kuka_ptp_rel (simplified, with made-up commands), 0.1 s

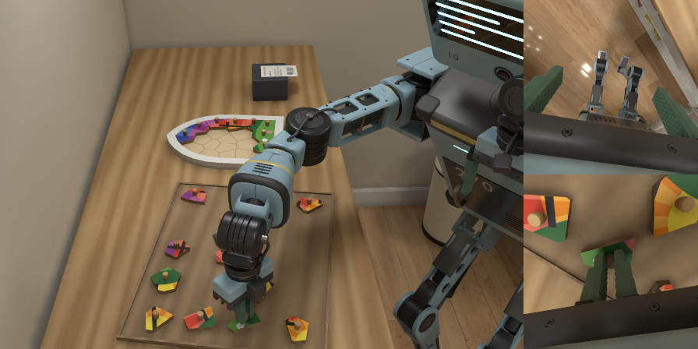R joints 124 12 -97 43 -84 86 116, 689 -164 32, 1 0 -100, -100 -8 -1, 11. L joints 139 27 -61 114 -58 115 -81, 350 107 289, 0 0 -100, 0 -100 0, 110. Torso joints 336. Base. Camera 1142 413 915, -52 -61 -60, -75 66 -1

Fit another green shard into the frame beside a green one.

R: PTP_REL {A1 0.88, A2 0.08, A3 0.24, A4 0.19, A5 0.24, A6 0.89, A7 0.09}
R: GRIP(6.8)
L: PTP_REL {A1 0.02, A2 0.01, A3 0.02, A4 0.05, A5 0.04, A6 -0.01, A7 0.04}
